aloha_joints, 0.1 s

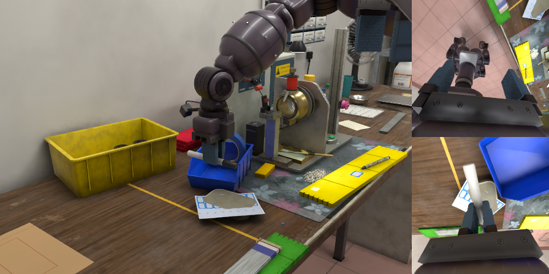R joints 118 74 -124 90 111 -53 70, 696 -380 117, 1 1 -100, -66 -76 -2, 13. L joints 113 30 -50 109 -77 112 -73, 482 -71 403, 0 0 -100, 0 -100 0, 94. Torso joints 155. Camera 761 462 468, -5 -94 -34, -100 6 0
[1.973, 0.518, -0.868, 1.908, -1.349, 1.951, -1.270, 1.00, 2.052, 1.288, -2.159, 1.573, 1.934, -0.917, 1.214, 0.13, 0.155]

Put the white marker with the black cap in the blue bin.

[1.977, 0.518, -0.867, 1.908, -1.348, 1.953, -1.269, 1.00, 2.028, 1.338, -2.137, 1.561, 1.925, -0.932, 1.327, 0.00, 0.154]
